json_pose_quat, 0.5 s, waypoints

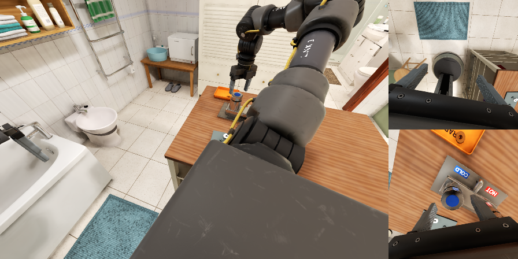R 236 -740 158, 0 0 -100, -62 -78 0, 76. L 457 10 285, 0 0 -100, 0 -100 0, 110. Base. Head -59 46. Camera 92 -69 543, 36 -60 -72, -86 -52 0
{"right": {"position": [0.236, -0.740, 0.158], "rotation": [0.001, -0.945, 0.328, 0.000], "gripper": 0.076}, "left": {"position": [0.457, 0.010, 0.285], "rotation": [0.000, -1.000, 0.000, 0.001], "gripper": 0.110}, "base": [0.000, 0.000, 0.000], "head": [-1.028, 0.800]}

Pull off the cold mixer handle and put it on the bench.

{"right": {"position": [0.236, -0.738, 0.126], "rotation": [0.002, -0.947, 0.320, 0.000]}}
